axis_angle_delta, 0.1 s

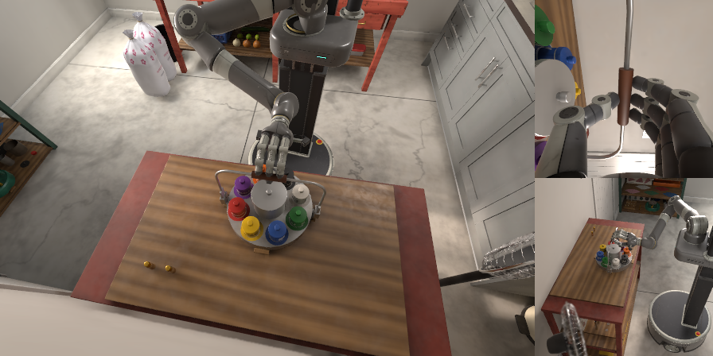R 627 41 239, 99 12 1, -1 0 100, 15, tips 0 -19 174, 30 20 177, 0 20 177, -30 20 177. Base. Camera 969 148 834, -47 -16 -87, -29 96 -2

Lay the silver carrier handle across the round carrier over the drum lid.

position: 0.0 0.0 -1.2; gripper: 0.1; thumb: 0.0 2.2 -1.0; index: 0.0 -1.1 -0.4; middle: 0.0 -1.2 -0.5; ring: 0.0 -1.1 -0.4
base: 0.0 0.0 0.0
